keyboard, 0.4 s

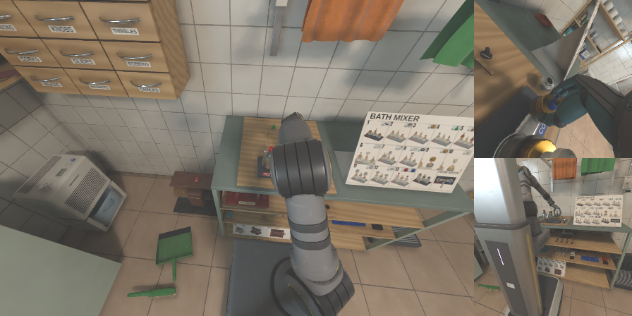R 288 554 449, 0 100 0, 100 0 -6, 34, tips 12 15 104, 17 62 105, 3 61 105. Base. Camera 1405, 0 77 63, 100 0 0

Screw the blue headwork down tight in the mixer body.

> f1 s1 e46 x15
